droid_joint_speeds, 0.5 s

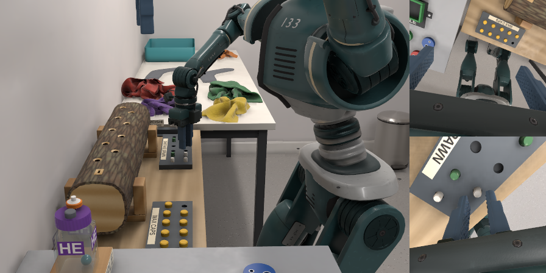R joints 39 91 -73 126 -112 62 -94, 275 -383 56, 1 0 -100, -71 -71 -1, 23. L joints 148 29 -121 89 -42 95 -132, 417 152 484, 0 0 -100, 0 -100 0, 110. Torso joints 423. Base. Camera 465 975 571, -17 -93 -34, -98 18 0

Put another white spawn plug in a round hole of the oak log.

[-0.06, -0.07, -0.05, -0.08, -0.09, -0.07, 0.03, 0.80, 0.00, 0.00, 0.00, 0.00, 0.00, 0.00, 0.00, 0.00, 0.000, 0.000, 0.000, 0.000]
